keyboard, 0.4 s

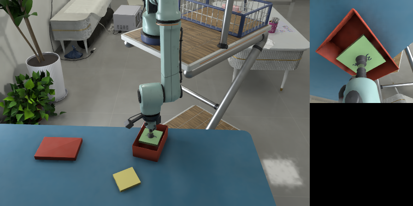R -16 724 751, 0 100 0, -71 0 71, 0. Camera 778, 0 60 80, 100 0 0

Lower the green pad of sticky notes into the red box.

> f34
